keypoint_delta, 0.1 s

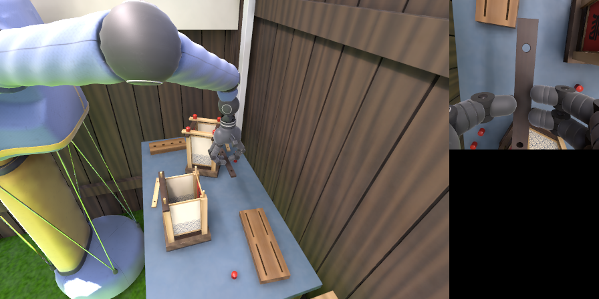R 36 613 741, 2 100 0, -96 2 -29, 14, tips 0 -21 159, 15 16 160, -15 16 161. Base. Camera 1626, 3 60 80, 100 -5 0

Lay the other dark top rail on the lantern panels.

R475470461483501495511500503t500507497i500496498m500495497 B500500500
